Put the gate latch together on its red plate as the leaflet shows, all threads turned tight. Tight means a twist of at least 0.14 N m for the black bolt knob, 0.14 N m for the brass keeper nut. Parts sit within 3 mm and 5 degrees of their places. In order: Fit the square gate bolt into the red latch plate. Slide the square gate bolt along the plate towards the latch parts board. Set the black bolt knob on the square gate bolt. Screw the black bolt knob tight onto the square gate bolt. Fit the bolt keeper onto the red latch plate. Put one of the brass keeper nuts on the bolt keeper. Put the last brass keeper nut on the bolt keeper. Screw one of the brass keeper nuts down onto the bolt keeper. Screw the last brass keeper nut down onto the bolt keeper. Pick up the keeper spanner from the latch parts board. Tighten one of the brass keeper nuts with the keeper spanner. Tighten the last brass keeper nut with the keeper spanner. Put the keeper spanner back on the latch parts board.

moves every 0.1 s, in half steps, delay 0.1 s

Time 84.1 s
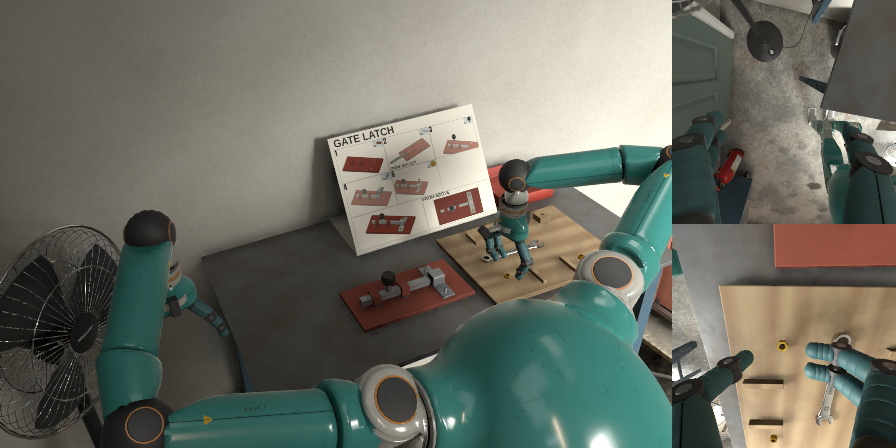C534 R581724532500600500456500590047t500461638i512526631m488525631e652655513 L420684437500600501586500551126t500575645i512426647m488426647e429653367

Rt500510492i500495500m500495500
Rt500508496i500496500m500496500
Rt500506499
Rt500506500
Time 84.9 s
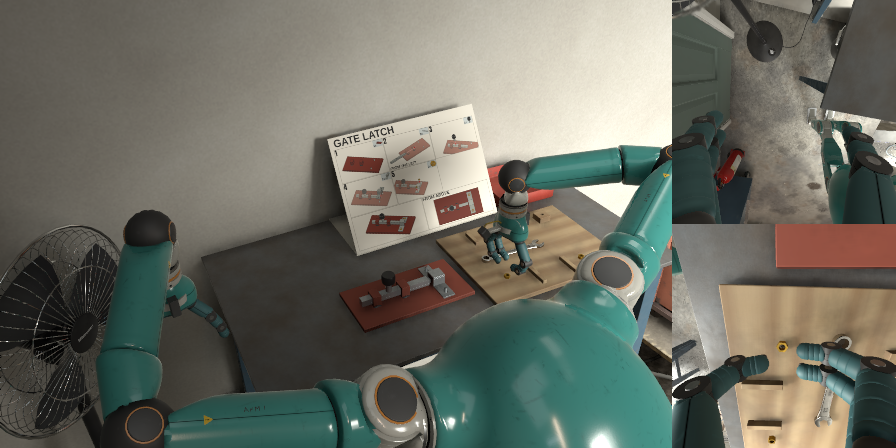C534 R581724533500600500453500588024t500478629i512519630m488519630e652655513 L421684437500600501586500551126t500575645i512426647m488426647e429653367

R501510498500472500500t500501501i500501501m500501501
R501510498500468500500
R501512498500466500500t500500501
R501512498497466501500i500501500
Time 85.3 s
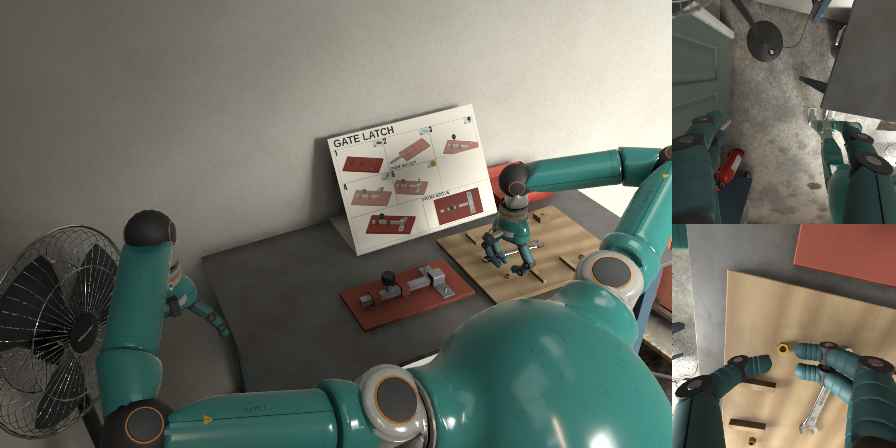C534 R581726532500600500437500578023t500479629i512519631m488519631e652655513 L421684437500600501586500551126t500575645i512426647m488426647e429653367

R501510498497468501500
R500514500500474500500
R500520500500482500500e496496502
R501522498500492500500
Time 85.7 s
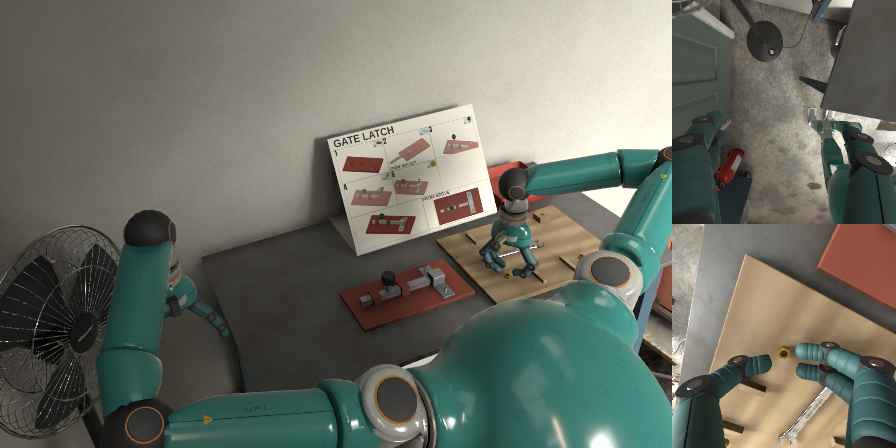C534 R581730532500600499421500561023t500479629i512519631m488519631e652655513 L421684437500600501586500551126t500575645i512426647m488426647e429653367

R500518500
R500514500
hold
hold
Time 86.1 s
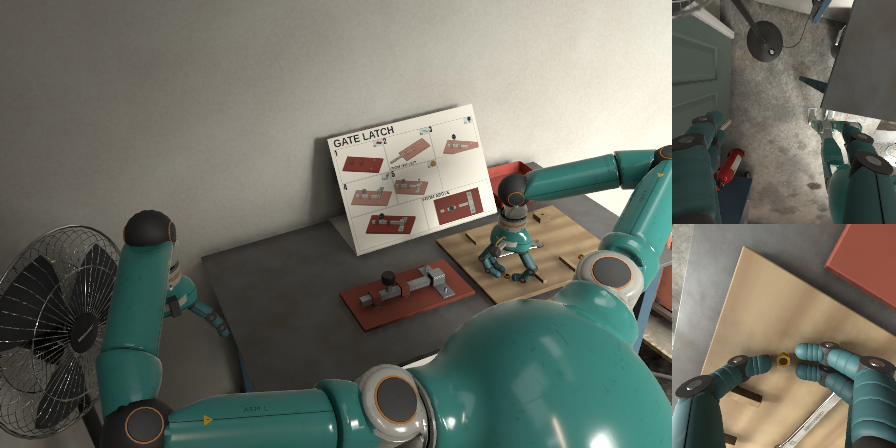C534 R581732532500600500420500560022t500479629i512519630m488519630e651655514 L421684437500600501586500551126t500575645i512426647m488426647e429653367

R503504499t500505500i500496500m500496500
hold
Rt500505500m500496500
Ri500496501m500496501
Rt500503501i500496501m500496501
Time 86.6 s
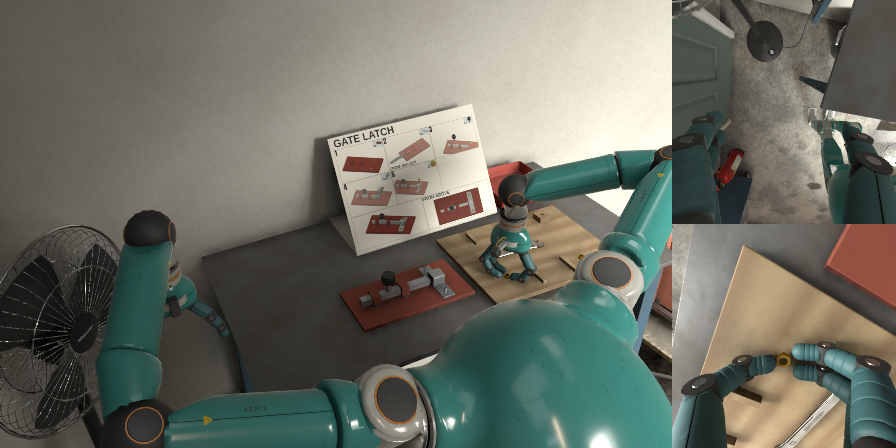C534 R581732532500600500420500560014t500484629i512515630m488515630e651655514 L421684437500600501586500551126t500575645i512426647m488426647e429653367

Ri500496501m500496501
Rt500503500i500495500m500495500
Rt500504500i500495500m500495500
Ri500495500m500495500
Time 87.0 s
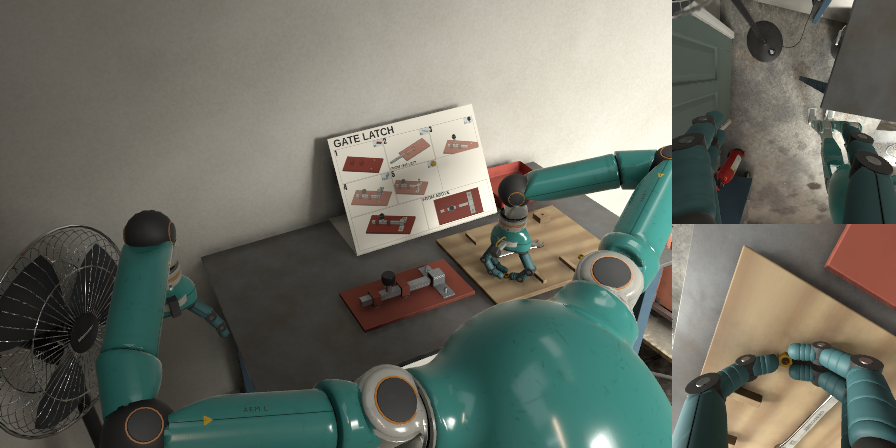C534 R581732532500600500420500560007t500487629i512511630m488511630e651655514 L421684437500600501586500551126t500575645i512426647m488426647e429653367

Rt500499500i500496500m500496500
Ri500501500m500495500
Rt500501499i500499499m500499499
Rt500504498i500499499
